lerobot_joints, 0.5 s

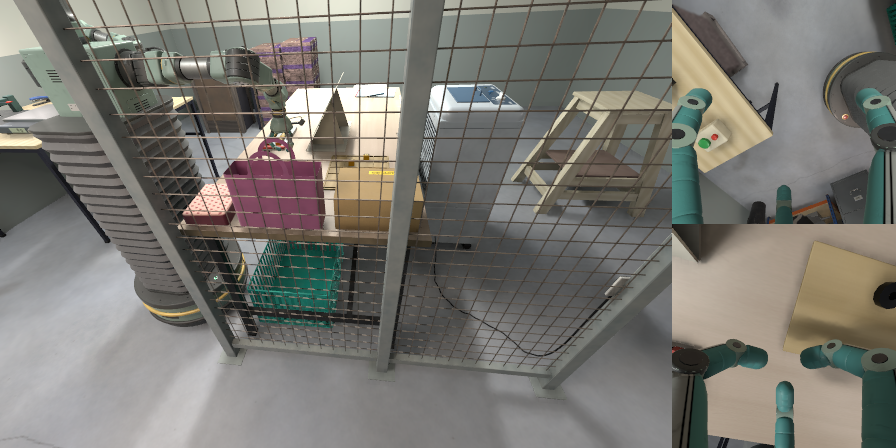R joints 74 105 -102 112 -118 73 0, 226 -570 60, 0 0 -100, -98 20 0, 34, tips 0 -25 133, 22 12 133, -21 13 133. L joints 91 -15 75 97 -45 -132 56, 467 413 270, 0 0 -100, 0 -100 0, 142, tips 0 82 147, 71 -41 147, -71 -41 147. Torso joints 354. Base. Camera -898 -1015 579, 76 16 -63, 17 -98 -5
{"right_j1.pos": 73.7, "right_j2.pos": 104.9, "right_j3.pos": -102.5, "right_j4.pos": 112.4, "right_j5.pos": -117.8, "right_j6.pos": 73.1, "right_j7.pos": 0.4, "right_grip.pos": 24, "right_thumb_x.pos": 0.0, "right_thumb_y.pos": -25.2, "right_thumb_z.pos": 132.9, "right_index_x.pos": 22.1, "right_index_y.pos": 12.5, "right_index_z.pos": 132.8, "right_middle_x.pos": -20.8, "right_middle_y.pos": 13.0, "right_middle_z.pos": 133.3, "left_j1.pos": 91.5, "left_j2.pos": -14.6, "left_j3.pos": 75.4, "left_j4.pos": 96.8, "left_j5.pos": -44.8, "left_j6.pos": -132.2, "left_j7.pos": 55.5, "left_grip.pos": 100, "left_thumb_x.pos": 0.0, "left_thumb_y.pos": 82.0, "left_thumb_z.pos": 146.6, "left_index_x.pos": 71.1, "left_index_y.pos": -41.1, "left_index_z.pos": 146.5, "left_middle_x.pos": -71.1, "left_middle_y.pos": -41.0, "left_middle_z.pos": 146.5, "t1.pos": 354.3, "forward.pos": 0.0, "left.pos": 0.0, "turn_left.pos": 0.0}

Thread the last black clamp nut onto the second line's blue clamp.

{"right_j1.pos": 71.0, "right_j2.pos": 112.5, "right_j3.pos": -108.9, "right_j4.pos": 98.2, "right_j5.pos": -103.5, "right_j6.pos": 62.0, "right_j7.pos": -55.5, "right_grip.pos": 24, "right_thumb_x.pos": 0.0, "right_thumb_y.pos": -24.9, "right_thumb_z.pos": 132.9, "right_index_x.pos": 22.9, "right_index_y.pos": 12.8, "right_index_z.pos": 132.7, "right_middle_x.pos": -20.8, "right_middle_y.pos": 13.6, "right_middle_z.pos": 133.2, "left_j1.pos": 91.2, "left_j2.pos": -14.6, "left_j3.pos": 75.5, "left_j4.pos": 96.7, "left_j5.pos": -44.7, "left_j6.pos": -132.0, "left_j7.pos": 55.6, "left_grip.pos": 100, "left_thumb_x.pos": 0.0, "left_thumb_y.pos": 82.0, "left_thumb_z.pos": 146.6, "left_index_x.pos": 71.1, "left_index_y.pos": -41.1, "left_index_z.pos": 146.5, "left_middle_x.pos": -71.1, "left_middle_y.pos": -41.0, "left_middle_z.pos": 146.5, "t1.pos": 356.5, "forward.pos": -0.1, "left.pos": 0.1, "turn_left.pos": 0.0}
